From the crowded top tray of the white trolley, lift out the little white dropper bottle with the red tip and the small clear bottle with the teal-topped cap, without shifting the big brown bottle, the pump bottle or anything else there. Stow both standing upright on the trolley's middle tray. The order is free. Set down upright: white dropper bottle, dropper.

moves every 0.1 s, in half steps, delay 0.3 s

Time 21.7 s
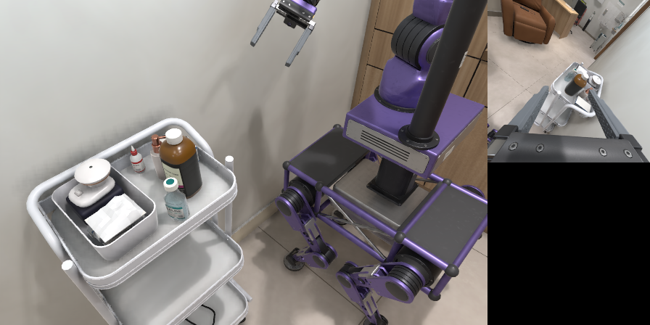C544 R513589432448548429416457533080e613504459

hold
R501500502
R500502513500502500500
R502506530502506499500
R505512547503510497500
R510516565504512495500
R517520584506516493500
R525524599507520492500
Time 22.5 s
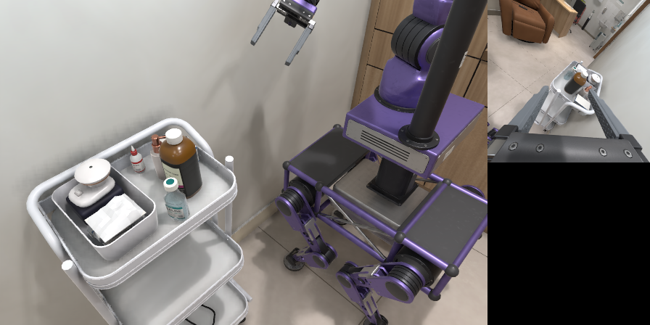C544 R513590435447548431416457535080e613504459

R538526611507522490500e505500491
R551530617508524488500e503500488
R567532620506528487500e505500491
R582534618505530485500e507500492
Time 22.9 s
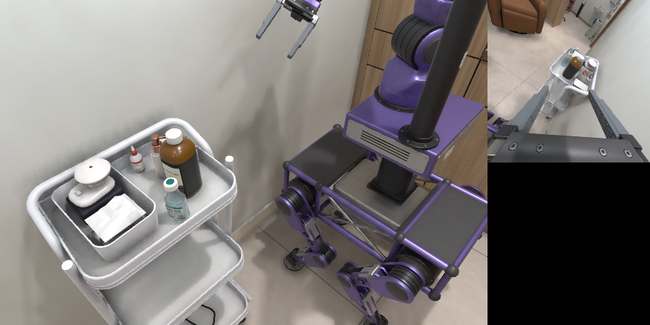C544 R517594453441553439419460543080e614504458

R598534614505530483500e507500492
R612534602503530482500e507500490
R624534589500532479500e507500490
R629532572498532479500e507500490
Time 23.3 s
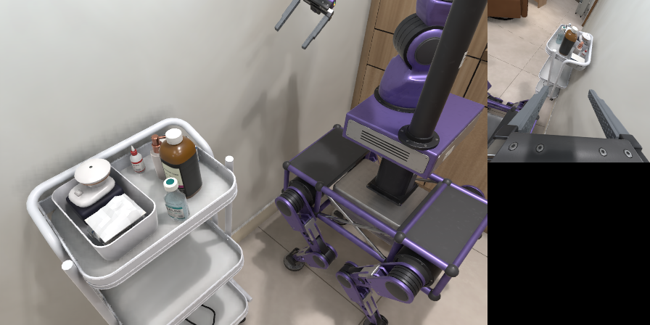C544 R532601479435561454426465558080e615504456

R632530556497532480500e505500489
R633528537495530482500
R624524518492526483500
R597518489487516488500e487498500
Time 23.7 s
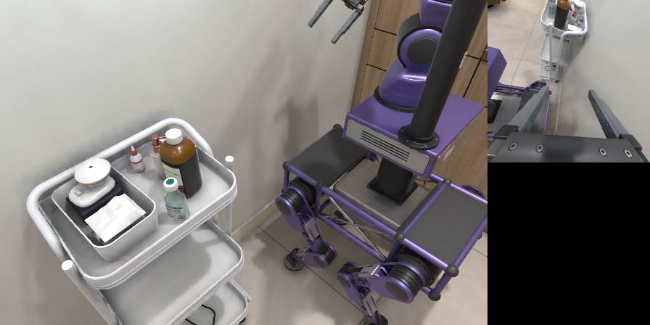C544 R554607496435569468436473572080e616504454

R559510461481502494500e469498514
R535504452480496498500e464498523
R526498455480494503500e470500524
R519496464482496503500e476502524
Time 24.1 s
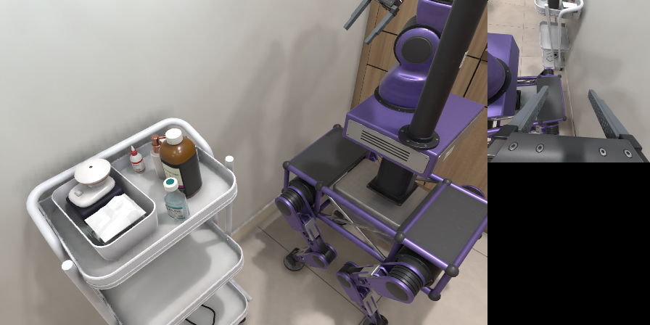C544 R582612502438575478450484585080e616504453

R512496474487498502500e482502520
R507498483493498502500e487500515
R504500493496500501500
hold
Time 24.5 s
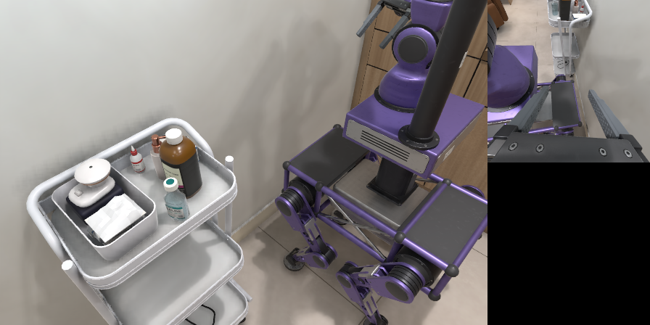C544 R590612492438570465449497586080e610504457

hold
R488500505500498500500
R472502509501496498500
R448504514502496499500
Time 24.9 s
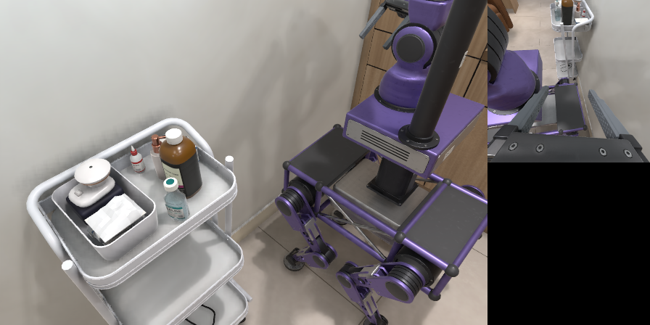C544 R591612490437568462449500586080e608504459

R426506518502494499500
R410508515501494498500
R400508508500494500500
R396506498499494502500
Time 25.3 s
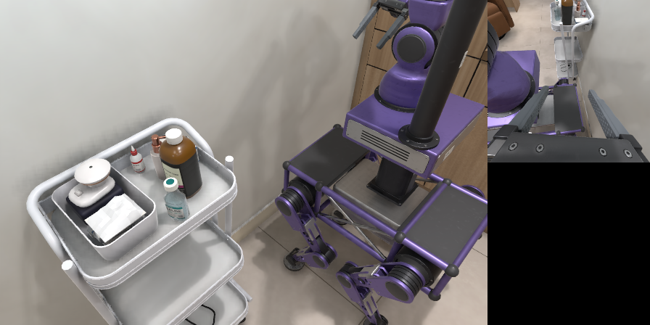C544 R585613492439569461447500585080e607504459

R394504492499496502497
R397504482499496502500
R405502476499496502500
R442502485
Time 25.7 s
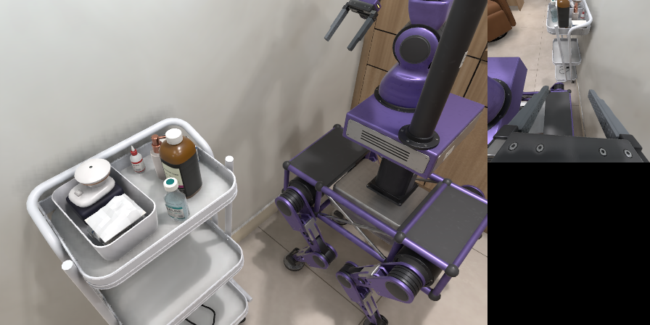C544 R564614493442569458442501581080e600504462

hold
Re512500501
R500498500
hold
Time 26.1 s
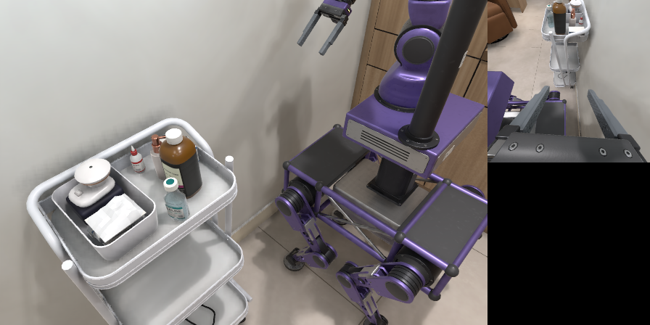C544 R545615489443569455439501580077e596505462

Re510498503
hold
hold
R493502496500498500497e508500502
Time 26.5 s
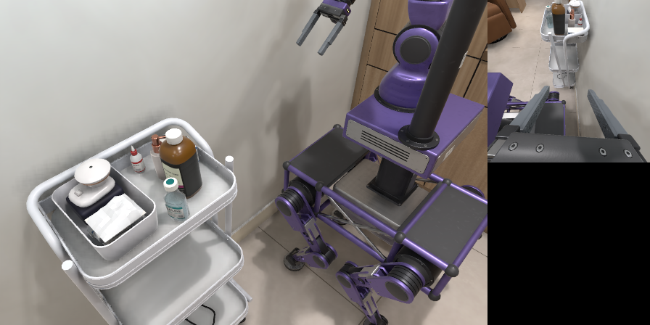C544 R545615489442568456440500580077e598505462

R460502482499498502500e501500502
R429500471e491500502
R445500475e491500502
R481500492e499500502
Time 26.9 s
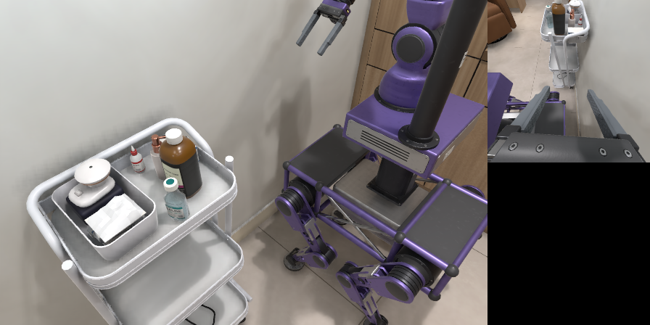C544 R545615489442568455440501580074e599505463

Re504500501
R486500492499498502497
R451500469
R421498450499498502500
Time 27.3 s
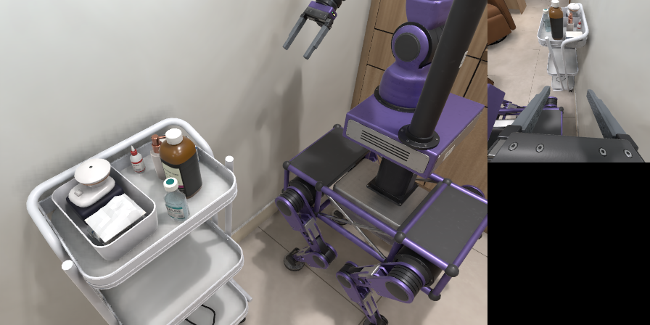C544 R534615485442568455439500579074e598505463

R416498440499500502497
R417496436499502504494e490502497
R420496431e495500496
R425496428501504502496e492500493
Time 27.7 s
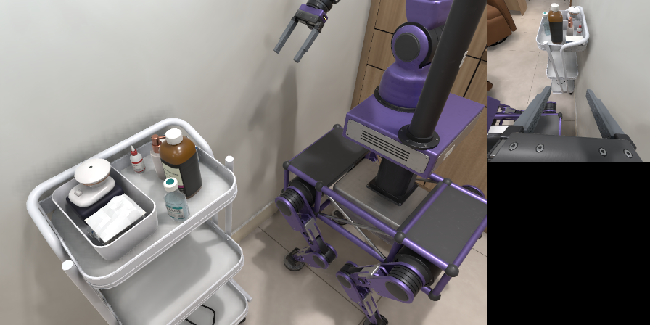C544 R525615479442567454438500578071e596505463

R430494421502506501500e489498488
R435494418501508498500e489498486
R440494415501510496500e491500487
R442492414501512496494e495500488
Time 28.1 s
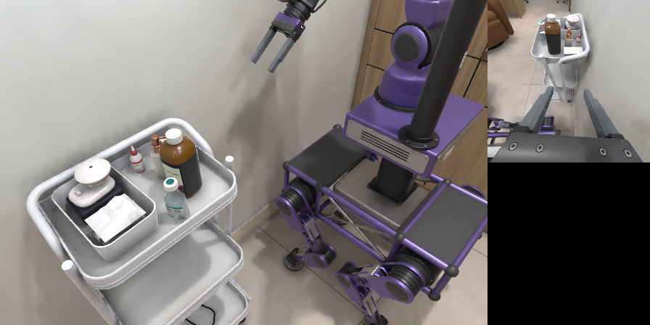C544 R507614464440566455439499579061e594505462

R447488411503516497500e495500490
R452486409504520495497e495500494
R462484410504524495500e493500494
R469482407504524495497e488502492
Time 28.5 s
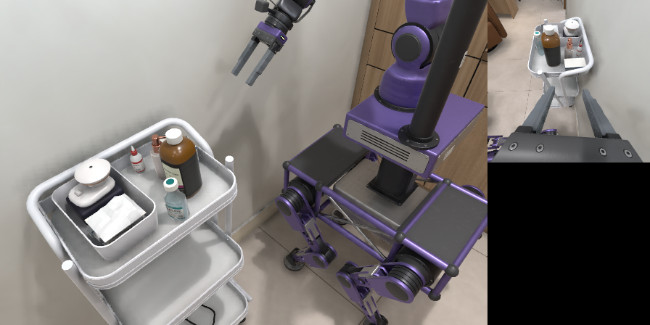C544 R494613446439568459445500583055e592505460

R479484402504524495500e478504496
R485486402503524497497e465508498
R490488399501524498500e451512498
R484490399500524500500
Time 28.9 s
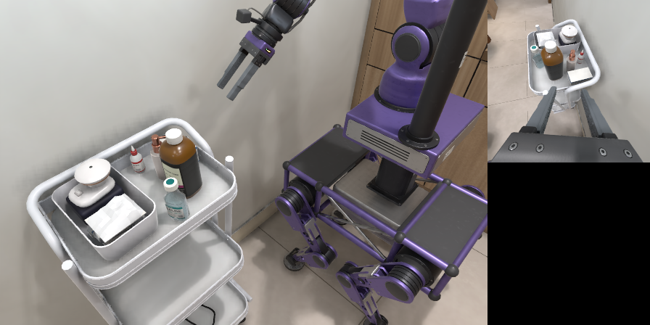C544 R485610425436572471459500591049e589505459

R475494403496526499500
R465502408494526498500
R455514412494528498500
R449528418496526499500
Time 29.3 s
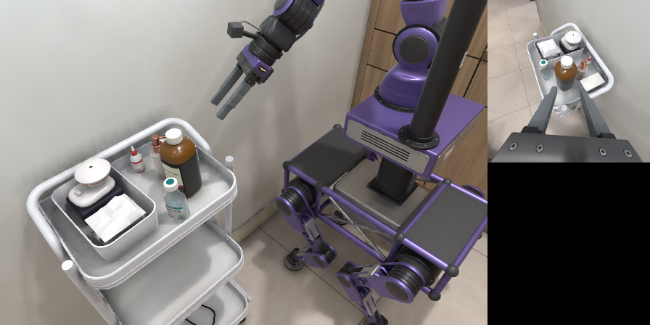C544 R482607403434573484476500597046e578508459

R451544427499524498500
R458550438502522499500
R469548449504518501500
R482538463504512501500
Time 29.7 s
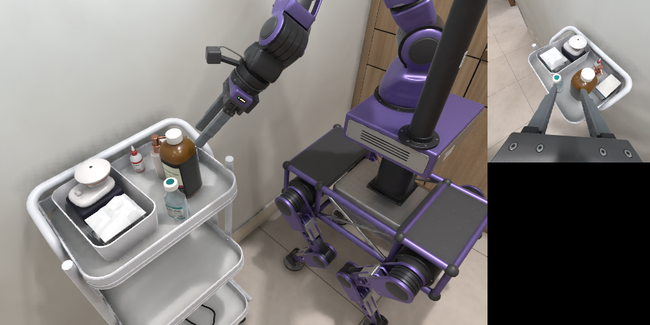C544 R473611383433574495497503600046e555519452

R488526478504508501500
R493516488
hold
R498500499500500500500
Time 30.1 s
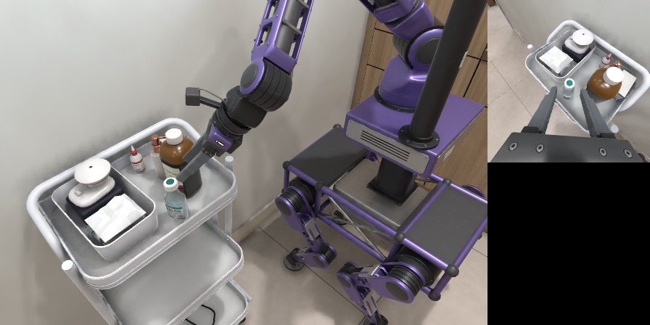C544 R466620373434575505510501600046e541532439

hold
hold
hold
R494508505
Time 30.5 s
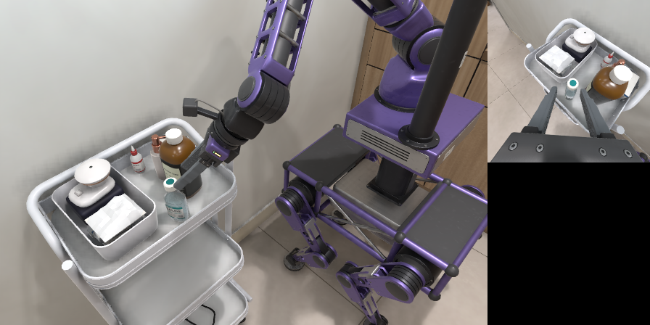C544 R465623370434575508512500599046e539534436

R488518511
R477532514500502500500
R470540516
R469538512
R473532507
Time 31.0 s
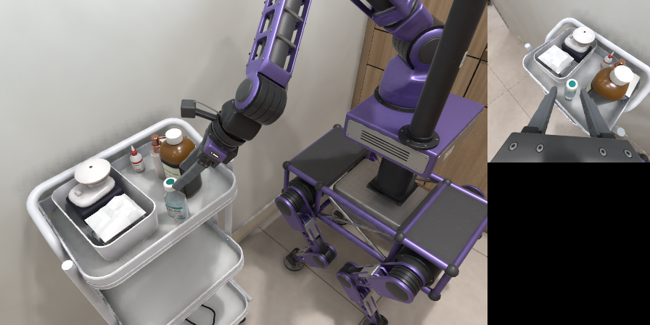C544 R464625371434575508512500599046e539535436

R479524500
R485516502
hold
hold
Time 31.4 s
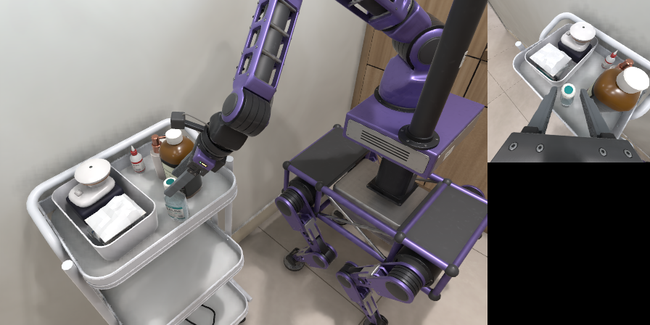C544 R457633374434575509513500599046e534540436

R500500500498500499460
R500500500498500499460
R500500500500500500460
R501500498500500500471
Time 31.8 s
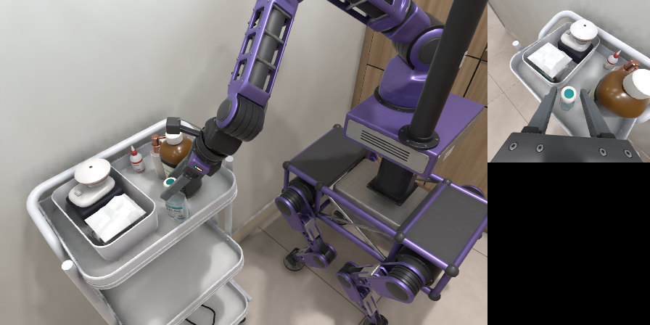C544 R455635374434575509513499599046e533542436

R500498500
R501490498
R503478497
R503466497
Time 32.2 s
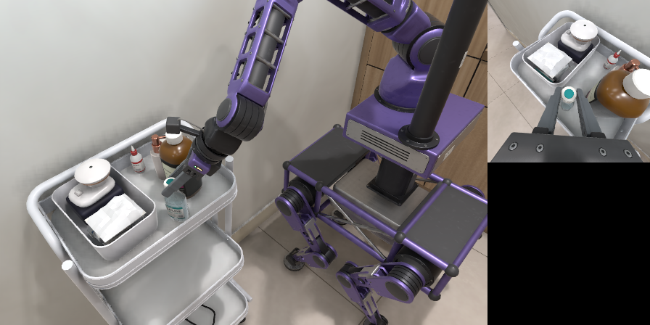C544 R455635374434575509513500599028e533542436

R505458497
R504452495
R504454495
R502466499
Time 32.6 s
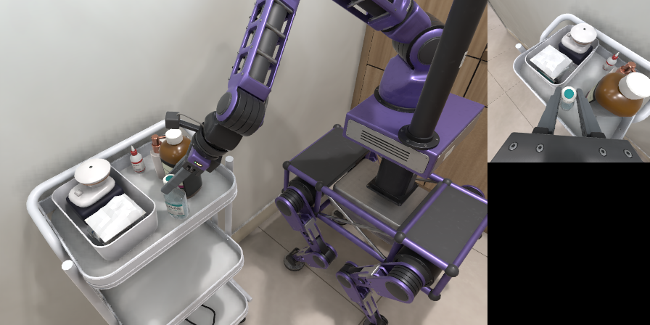C544 R456631374434575509513500599028e534540436

R502478499501500502500
hold
R500498500500500500500
R499500502
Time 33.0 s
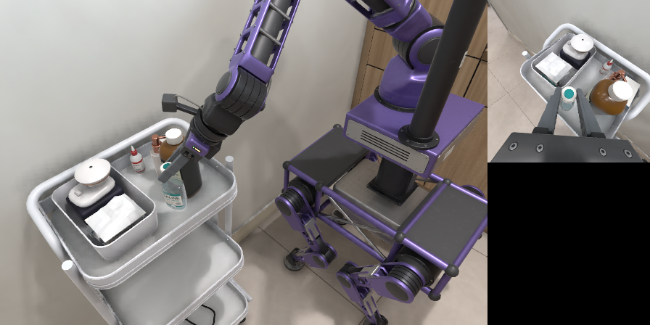C544 R457622373434575508513500599028e537536437

hold
R502498499
R512500493
R527500485
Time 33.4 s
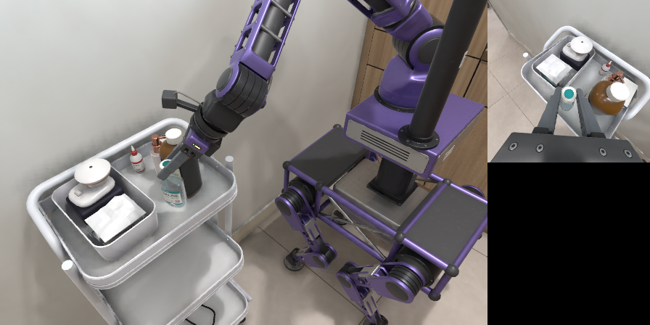C544 R457621373434575509513500599028e538536437

R550500473e509492490
R572498463
R586500455
R589506451
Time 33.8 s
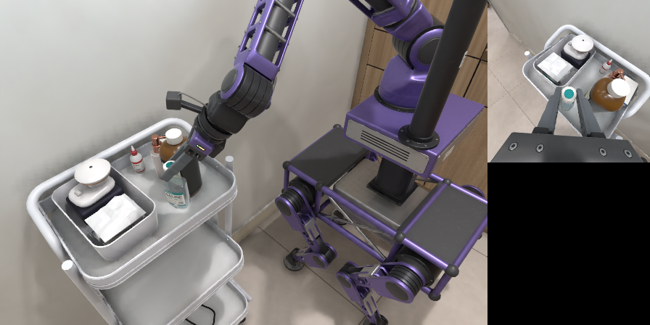C544 R460621371434575509513500599028e539535436

R572538463500502500500
R549570475501504502500
R527594487501506502500
R512602493501506502500
